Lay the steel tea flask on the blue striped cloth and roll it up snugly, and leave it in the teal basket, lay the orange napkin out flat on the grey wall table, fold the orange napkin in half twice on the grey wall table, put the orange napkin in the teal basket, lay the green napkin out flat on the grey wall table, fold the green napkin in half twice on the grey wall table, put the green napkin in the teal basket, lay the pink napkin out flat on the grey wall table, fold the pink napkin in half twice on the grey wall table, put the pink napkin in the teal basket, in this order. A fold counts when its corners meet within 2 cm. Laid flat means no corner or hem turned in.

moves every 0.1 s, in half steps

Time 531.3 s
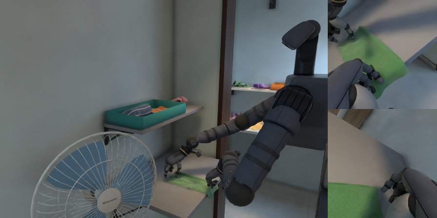C512 R509658555481598500413483453034t515513624i515581626m506543575r490540566l478539559e612588580 L568659526519598506572490431033t515487624i515421625m507456574r490460566l478461560e562604426

R501490498 L499488502
R504472500498502499500t502499501 L500474500502500501500t500501500i500496500
R518462503493510502500t499499500 L500476496507502505500i500499500
R538464502487520501500i500501500 L500486489512504509500
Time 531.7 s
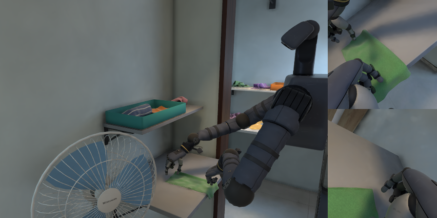C512 R512653555481598498411481459035t516512625i515581626m506543575r490540566l478539559e615588585 L567655525517598509571494430036t515487624i515417626m507456574r490460566l478461560e561603424

R559472497484522502500 L499492487513504510500t500501500i500501500
R572480496486522503500t499499500i500502500 L496494483513504510500t500501500
R579488496487520501500 L494496483513504510500
R578492494487518501500t499498500 L494500483513504510500t500502500i500499500
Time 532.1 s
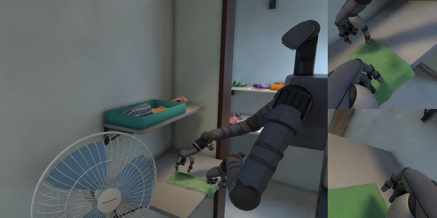C512 R528648554478597491406476476036t515512624i515582626m506543575r490540566l478539559e633594593 L566654522510598519569506428036t515488624i515418626m507456574r490460566l478461560e563601416

R577496489488520504500t500499500 L494500483513504510500
R579498485488520504500t500498500i500502500 L496500483513502510500t500502500i500498500
R578502481490518509500 L495502485513502510500
R575506478493516512500t500498500 L496504488515502510500t501502500
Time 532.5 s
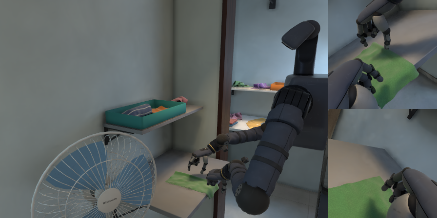C512 R545648551471595487405469492039t515510624i515584626m506543575r490540566l478539559e654604591 L565654519503596528567519428039t514490624i515416626m507456574r490460566l478461560e566600409

R577510474494514515500 L494504487515500510500i500499500
R575510471494512515500t500498500i500501500 L494506487514500508500t500502500i500498500
R575512471495514513500t500499500 L496508488514500508500t500501500e519498478
R574516471493514512500t500498500i500502500 L496508488515500510500t500502500i500498500
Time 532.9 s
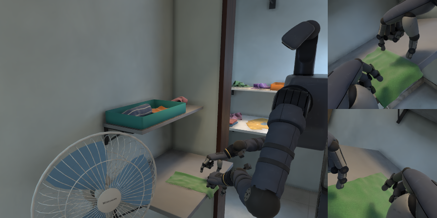C512 R561650545459590486409459504041t515508625i515585626m506543575r490540566l478539559e676611579 L563655517497592539565532431042t515492624i515414626m507456574r490460566l478461560e571599403

R572518468492516514500 L495510490517502511500
R567520470493518519500t500498500i500503500 L495512490519502512500t500502500i500498500
R552526477494518521500t500498500 L499514491520500514500t500502500
R534532485494518521500t500497500i500503500 L500518494522498515500t500503500i500497500e578524492
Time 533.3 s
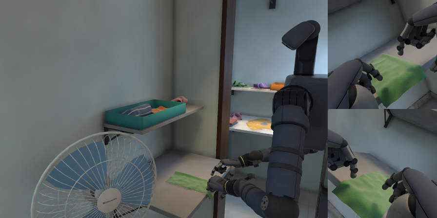C512 R574654540445582487417447518045t515506625i515588626m506543575r490540566l478539559e697613555 L562658515489584552560548436045t515494624i515412626m507456574r490460566l478461560e581601399

R516536491496516522500 L496520500522498515500e568524503
R505538493498512521500 L493524506520498514500e537520514
R498538493500510517500t500498500i500502500 L495522509518498514500t500502500i500499500
R498534495499510514500 L496516511517498511500i500499500
